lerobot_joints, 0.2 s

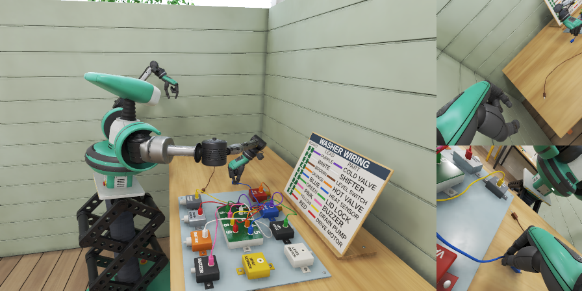R joints 102 47 -101 74 123 -105 -131, 485 -267 34, 2 4 -100, -93 38 0, 0, tips 16 42 126, 16 53 126, 7 45 63, -10 43 56, -22 41 51. L joints 135 78 -76 91 109 -101 -8, 423 386 380, 0 -1 -100, -85 52 0, 16, tips 15 -25 124, 16 -68 125, 7 -43 74, -10 -40 65, -21 -39 60. Torso joints 205. Base. Camera -155 -1183 594, 48 82 -32, 86 -51 0
{"right_j1.pos": 102.4, "right_j2.pos": 47.4, "right_j3.pos": -100.8, "right_j4.pos": 73.9, "right_j5.pos": 123.4, "right_j6.pos": -104.9, "right_j7.pos": -130.9, "right_grip.pos": 0, "right_thumb_x.pos": 15.7, "right_thumb_y.pos": 41.8, "right_thumb_z.pos": 125.9, "right_index_x.pos": 16.2, "right_index_y.pos": 53.3, "right_index_z.pos": 126.1, "right_middle_x.pos": 6.5, "right_middle_y.pos": 45.3, "right_middle_z.pos": 62.6, "right_ring_x.pos": -10.1, "right_ring_y.pos": 42.6, "right_ring_z.pos": 55.8, "right_little_x.pos": -21.8, "right_little_y.pos": 41.5, "right_little_z.pos": 50.8, "left_j1.pos": 135.0, "left_j2.pos": 77.7, "left_j3.pos": -75.9, "left_j4.pos": 91.1, "left_j5.pos": 109.4, "left_j6.pos": -101.3, "left_j7.pos": -7.8, "left_grip.pos": 16, "left_thumb_x.pos": 15.2, "left_thumb_y.pos": -25.1, "left_thumb_z.pos": 124.1, "left_index_x.pos": 15.5, "left_index_y.pos": -68.3, "left_index_z.pos": 125.1, "left_middle_x.pos": 6.5, "left_middle_y.pos": -43.4, "left_middle_z.pos": 73.9, "left_ring_x.pos": -9.5, "left_ring_y.pos": -40.2, "left_ring_z.pos": 65.5, "left_little_x.pos": -21.4, "left_little_y.pos": -38.9, "left_little_z.pos": 59.9, "t1.pos": 204.8, "forward.pos": 0.0, "left.pos": 0.0, "turn_left.pos": 0.0}

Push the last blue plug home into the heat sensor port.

{"right_j1.pos": 102.1, "right_j2.pos": 47.1, "right_j3.pos": -101.3, "right_j4.pos": 73.6, "right_j5.pos": 122.3, "right_j6.pos": -105.3, "right_j7.pos": -131.1, "right_grip.pos": 0, "right_thumb_x.pos": 16.0, "right_thumb_y.pos": 59.6, "right_thumb_z.pos": 120.2, "right_index_x.pos": 18.2, "right_index_y.pos": 38.9, "right_index_z.pos": 121.3, "right_middle_x.pos": 6.6, "right_middle_y.pos": 45.1, "right_middle_z.pos": 63.1, "right_ring_x.pos": -10.2, "right_ring_y.pos": 42.7, "right_ring_z.pos": 55.7, "right_little_x.pos": -21.4, "right_little_y.pos": 41.5, "right_little_z.pos": 50.9, "left_j1.pos": 134.9, "left_j2.pos": 77.7, "left_j3.pos": -75.9, "left_j4.pos": 91.1, "left_j5.pos": 109.4, "left_j6.pos": -101.3, "left_j7.pos": -7.8, "left_grip.pos": 16, "left_thumb_x.pos": 15.7, "left_thumb_y.pos": -25.9, "left_thumb_z.pos": 124.4, "left_index_x.pos": 15.2, "left_index_y.pos": -68.8, "left_index_z.pos": 125.1, "left_middle_x.pos": 6.5, "left_middle_y.pos": -43.4, "left_middle_z.pos": 73.9, "left_ring_x.pos": -9.5, "left_ring_y.pos": -40.2, "left_ring_z.pos": 65.2, "left_little_x.pos": -21.2, "left_little_y.pos": -38.9, "left_little_z.pos": 60.0, "t1.pos": 204.8, "forward.pos": -0.1, "left.pos": 0.1, "turn_left.pos": 0.0}
